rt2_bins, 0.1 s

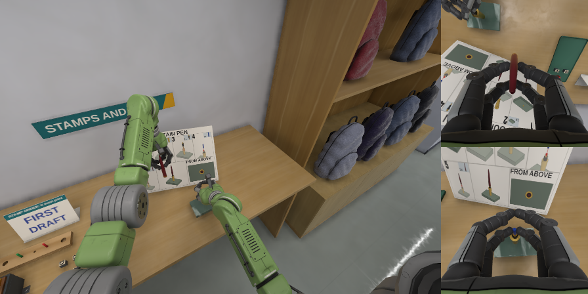R 620 -12 137, 79 27 -55, 33 -95 0, 0, tips 18 -6 146, 18 7 146, -18 9 146, -18 -10 146. L 669 152 262, 0 0 -100, -43 90 0, 8, tips 18 11 146, 18 -14 146, -18 -6 146, -18 4 146. Base. Camera 118 -12 803, 75 -11 -66, -15 -99 0

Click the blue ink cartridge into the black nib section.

0 128 128 128 128 128 130 255 128 128 128 128 128 128 128 129 128 128 128 128 128 128 128 128 128 128 255 128 128 128 128 128 128 128 128 128 128 128 128 128 128 128
